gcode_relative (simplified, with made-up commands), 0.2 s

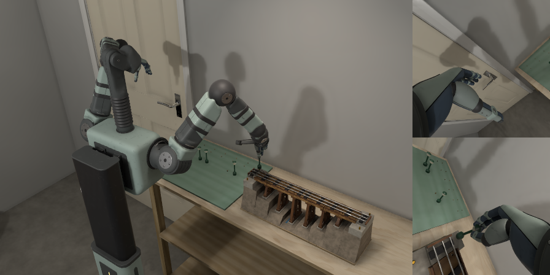R 484 -326 1083, 7 3 -100, 93 37 7, 7, tips 13 28 104, 20 49 106, 5 46 105, -9 36 47. L 482 326 1309, 0 0 -100, -100 0 0, 81, tips 13 10 103, 18 -89 104, 3 -89 105, -11 -90 102. Base. Camera -814 -1076 2092, 67 53 -52, 60 -80 -6

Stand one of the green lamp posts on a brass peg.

T1 G91 G1 X-0.2 Y-0.2 Z-4.9 A0.0 B0.0 C0.0 S0.0
